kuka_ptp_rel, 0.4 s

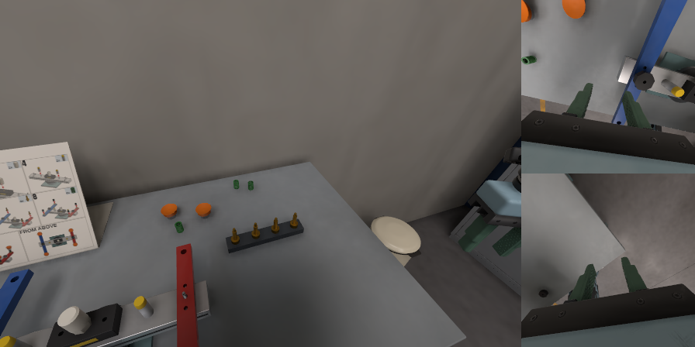R joints 134 77 -98 119 -80 97 -128, 399 -385 219, 0 0 -100, -15 -99 -1, 45. L joints 120 120 -88 133 93 -98 35, 221 512 168, 0 0 -100, 35 -94 0, 51. Torso joints 434. Base. Camera 186 -1 538, 79 0 -61, 0 -100 0

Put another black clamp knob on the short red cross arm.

R: PTP_REL {A1 -0.04, A2 -0.01, A3 -0.03, A4 -0.11, A5 -0.03, A6 -0.04, A7 -0.11}
L: PTP_REL {A1 0.00, A2 -0.10, A3 0.01, A4 0.03, A5 0.01, A6 -0.03, A7 0.13}
SET_base({forward -27.9, left 55.5, turn_left 3.87})
